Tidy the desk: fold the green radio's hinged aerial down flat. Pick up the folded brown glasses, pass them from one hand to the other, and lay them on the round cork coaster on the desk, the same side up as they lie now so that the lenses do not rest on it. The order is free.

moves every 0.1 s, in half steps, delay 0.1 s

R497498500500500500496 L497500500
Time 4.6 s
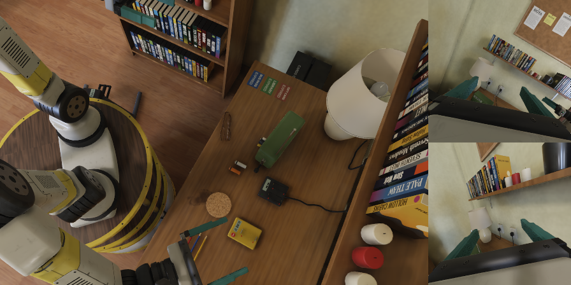C571 R517686250592507537538500407110e414615265 L470665403592507461465471411110e374613364

R501502506500498500500 L502504497
R507506515499494502486 L510510490502502501490
R517514534498488506500 L524524480503502502500
R530522555497482508486 L539542469507504505481
R540528572493476510500 L552554458508504506500
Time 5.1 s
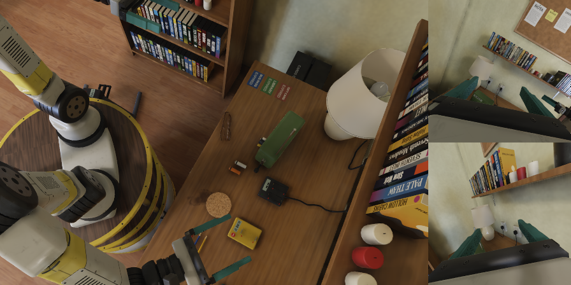C571 R520689256589510544544500410086e416615264 L474669400591509460464472411110e374613365

R544532583492472511487 L558560453509506504473
R545534586492470511500 L559564451511506505500
R545536586492470511486 L562566451510506507491
R545534586492470511500 L560566449510506507500
R545534586490470510487 L560566449510506507491
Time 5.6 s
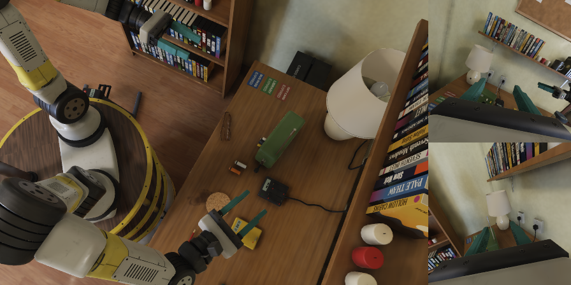C571 R533698279573523565567500425055e427618258 L492687387588518456460478411073e382614375

R543534584490470508500 L562564451511506505500
R543534584490470508486 L561564452511506505491
R543534584489470509500 L559564451511506505500
R543534582487472508487 L561564452509506504491
R543534582488472506500 L561564452509506504500
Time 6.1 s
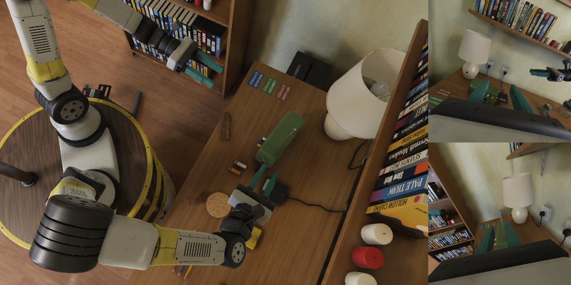C571 R546709303548536580585500448018e445625254 L509705373584527453455485412047e398618388

R544534583488470506492 L561564452510508507491
R541532578488472506500 L562564451511508505500
R536528570488476504495 L562564451511506505491
R526522553492482501500 L561562452511506505500
R516514533494488501500 L559562454509508504491
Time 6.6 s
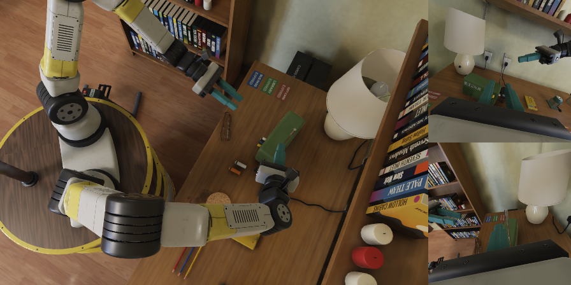C571 R558718324525547585596500472000e466636258 L528724360579536450450491414028e420627396

R507506517497494500500 L559564451509508504500
L561564452511506505490
L561564452511506505500
L559564454509508504500
L557560457510508502500
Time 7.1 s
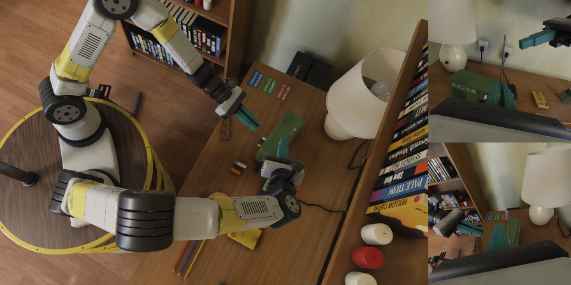C571 R560719327521549585597500476000e470640260 L545742346573544448443496418009e442640395

L552554461510506502491e559554485
L539540469508504503500
L525526481
L511512491502502501500
hold
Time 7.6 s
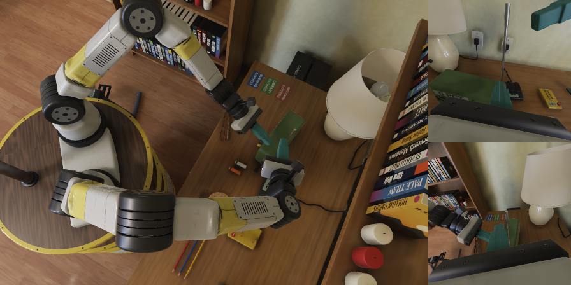C571 R560719327521549585597500476000e470640260 L557754337569550447439500420000e456652392

hold
L497498500
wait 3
R496496502 L494496501
hold
hold
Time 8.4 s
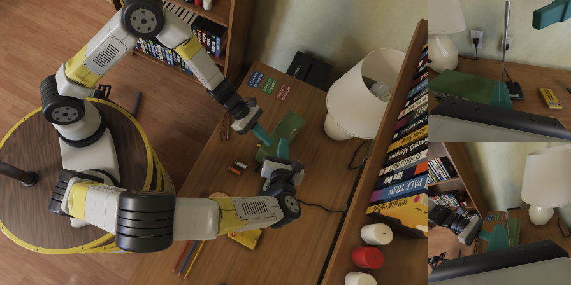C571 R560719327521549585597500476000e470640260 L557754338569550447439500421000e456653392

hold
L498508499
L502518497
R497498500 L503528495501500498500
R498498503 L503534495
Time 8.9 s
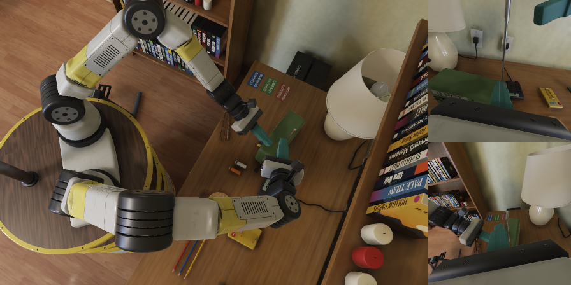C571 R559719327521549585597500476000e470639260 L558756337568550447439500421000e458654392

R505500511 L502532497
R513502519 L501526498
R521504529 L497524500
R528508537 L493530503
R535512547 L492532504
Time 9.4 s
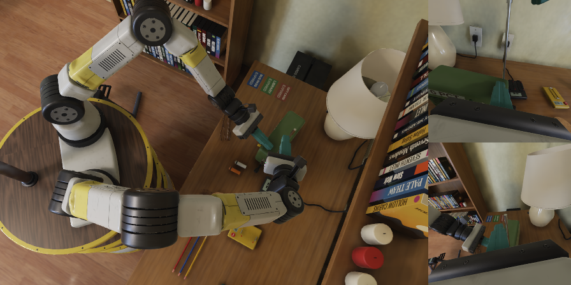C571 R562720331521549585597500476000e473641262 L559762336570548447439501421000e462659390

R542516554
R545524561
R547532562
R543542557
R541548553498500499500 L490532503
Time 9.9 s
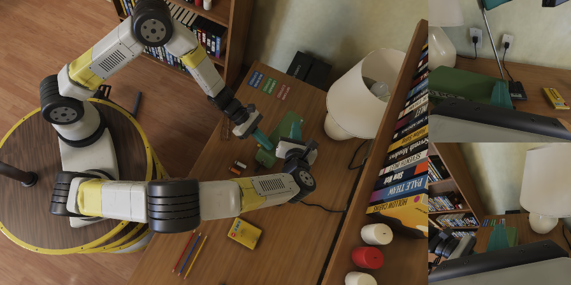C571 R574725345521549585597500476000e483651270 L559762336571546446439501421000e462660391

R539556549
R534564546
R530570538
R524574532
R519574525
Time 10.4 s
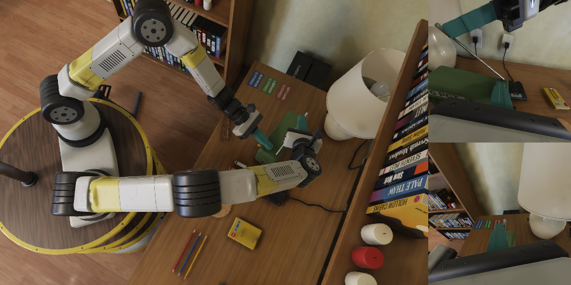C571 R584740357521549585597500476000e494667278 L559762336571546446439501421000e462660391

R515574518500500500500
R509566511
R505556506
R502544504
R500534503
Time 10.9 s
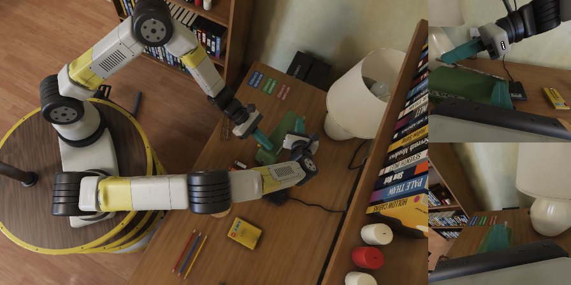C571 R587756361520548585597500477000e500681281 L559762336571546446439501421000e462660391

R500520503
hold
R500516500
hold
R500514500
R500504500 L490522503
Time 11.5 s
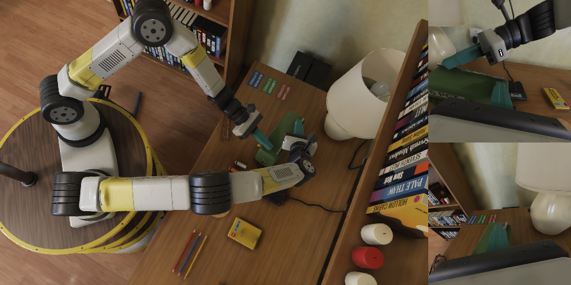C571 R587760362521548585597500477000e501683281 L559762336571546446439501421000e462660391

R498490499 L489508505
R492462494 L479484512
R479440492498500496510 L465460522504500505510
R441454493496498492500 L444448534506508499509
R411486498495496489518 L427458549511518495517
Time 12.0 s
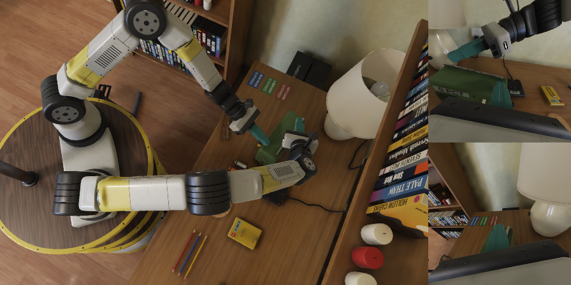C571 R584752361521549585597498477000e498675279 L554756339569550447438501421000e457654392

R397506503494494488500 L419468556512524494500
R397514503491494489508 L418474554512526494526
R400520503492494490500 L415476555513528492500
R402526504492494490508e486492451 L415474555513528492521
R402530504494492488500e490508444 L416474556513528492500
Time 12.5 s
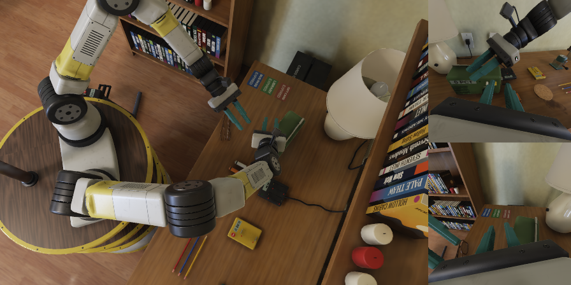C571 R557755361523552582597486481034e489660268 L532749354559552439423515438036e441643401

R404534504495494489507 L418474554511528491510
R414538503494494491500 L422478552510526492500
R419538504494494491508e504530463 L426480546510526492507
R416542504494494491500e505496518 L432480545510524492500
R412548507494492491505 L433478546507522493503
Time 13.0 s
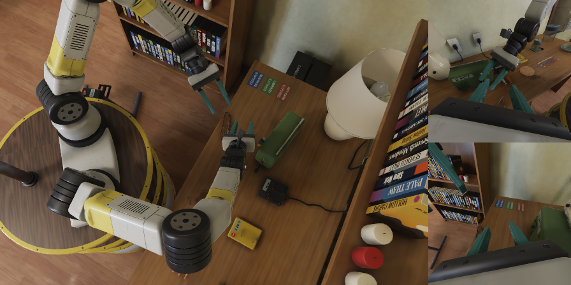C571 R535764362524554581596477487049e488666251 L513743367549555432413526458054e427635403

R421548505494494491500 L445482537506520495500
R430546502494496491500 L463490525505514496500
R446536501495496494500 L481494513
R464524499498498496500
R481512499 L497498498500502500500
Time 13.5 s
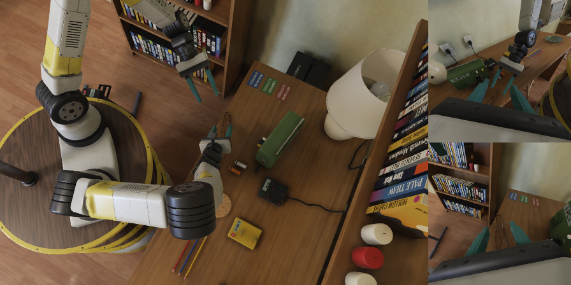C571 R515777363524556579595469493054e490661267 L501739376542557429409532472057e421632404

R493504500498500499503
hold
hold
R497498500
hold
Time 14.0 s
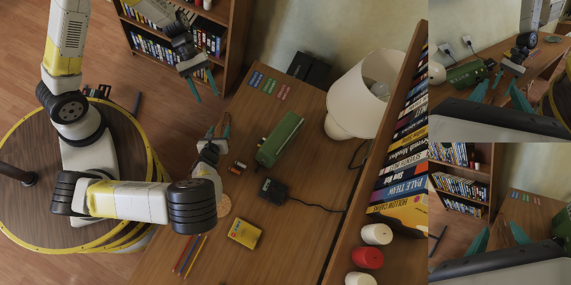C571 R513779363525557578594468493057e490662269 L501739375541557429409532473057e421632404

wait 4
R500500497 L498500499
hold
hold
L498498499
R502506501
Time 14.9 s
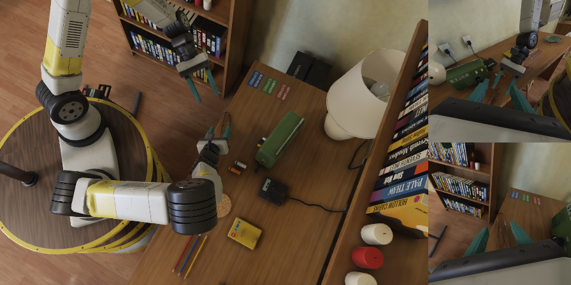C571 R513779362525557578594468493057e490662269 L501739375541557429409532473057e421632404

R504516505
R509528511502498501500e522538501
R514538515e525548503
R512540514e525546510
R511536512e521540512
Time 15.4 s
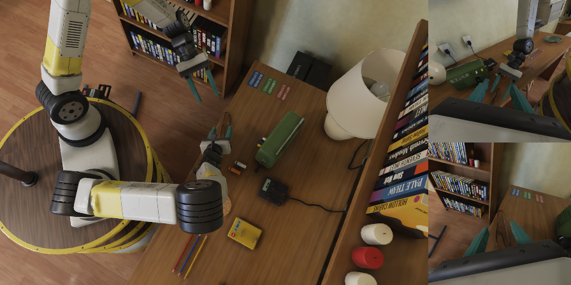C571 R516786365524556579595469494057e494669270 L501739375541557429409532473057e421632404

R508526510e515530510
R505516506
R502506501
hold
R498500499500500500497
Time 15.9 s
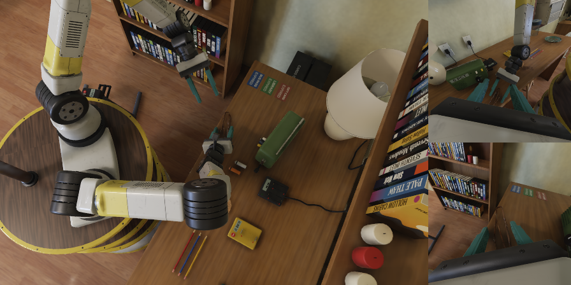C571 R518791367524556579595469494057e498675272 L501739375541557429409532473057e421632404

hold
hold
hold
hold
R498498499500500500497
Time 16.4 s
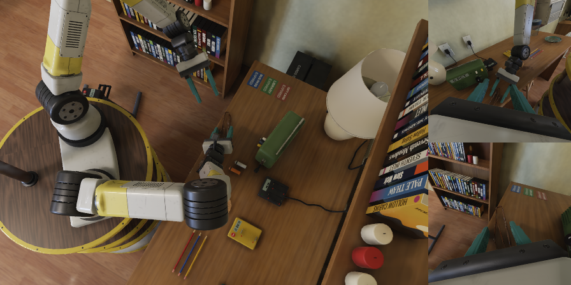C571 R518792367524556579595469494054e498675272 L501739375541557429409532473057e421632404

hold
R498498499500500500497
hold
R498498499500500500497
hold
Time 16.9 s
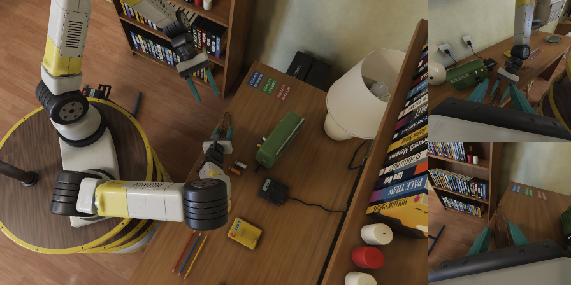C571 R518792367524557579595469494048e498675272 L501739375541557429409532473057e421632404

R497498500500500500497
hold
R500498500501500498497
hold
R498500499500500500497
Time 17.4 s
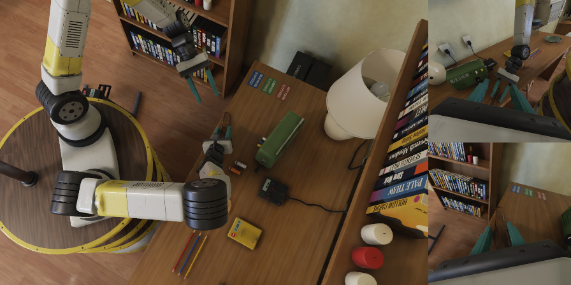C571 R518791367524556579595468494040e498675272 L501739375541557429409532473057e421632404

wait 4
R498488499 L502500494
R500474497 L505502486
R501452488500498500500 L512504476
R503436478500494500500e473460452 L515506469
R508440461500488500500e470476420 L519506462
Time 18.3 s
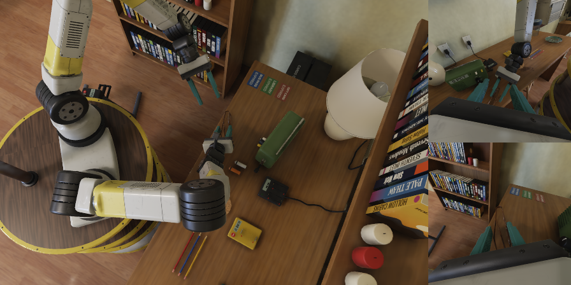C571 R518788367524556579595469494039e495670270 L502740373541557429409532473057e422632403

R514452446500486500500e470496403 L523508457
R521458436501484498500e468484434 L525510451
R521458432501482498500e469460481 L529510442
R516458428500480500500 L534512438
R515456423499480502500 L538514432
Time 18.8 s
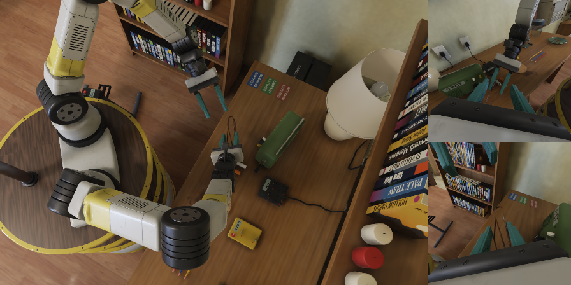C571 R522773353515556581594468505039e486662253 L509742362541557429409532473057e428634401

R518456419499478502500 L538514429
R519458425502480501500 L536514432
R515462437502482501500 L530512443
R508472457500486500500 L522508459
R503484475500492500500 L512502476
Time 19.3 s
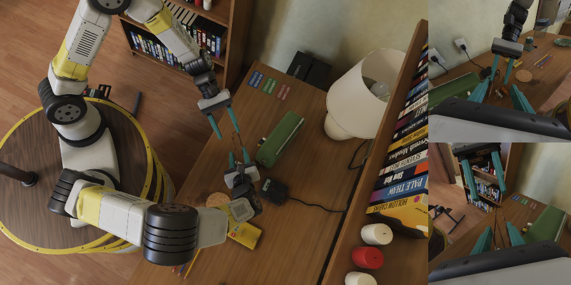C571 R529761331498556583592469524039e480652255 L520747342541557428409532473057e439639397

R500492490 L502500490
hold
R499498502
hold
hold
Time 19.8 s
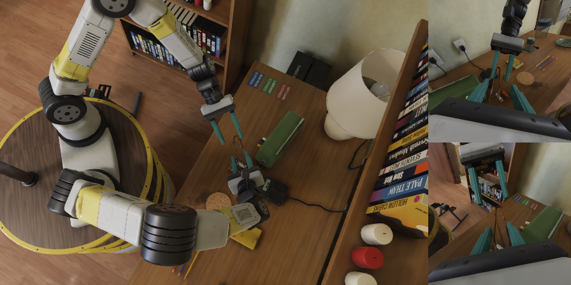C571 R530759327495556582591469527039e479652255 L522748338541557429409532473057e440640397

hold
R496498502 L498498503
hold
R498498503
hold
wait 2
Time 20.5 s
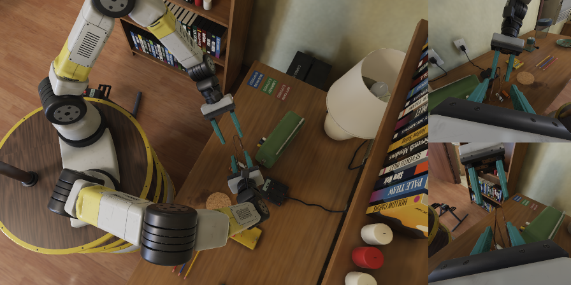C571 R529759328495556582591469527039e480652255 L522747339541557429409532473057e440639397

L500506497
L503514492
L510524485
L515534482
L517536480
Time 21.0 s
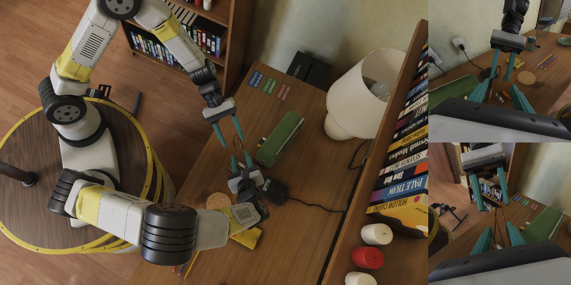C571 R529759327495556582591469527039e480652255 L524752336541557429409532473057e443642397

L515532482
L510524485
L506514492498500499500
L500506497
L497502500500500500500
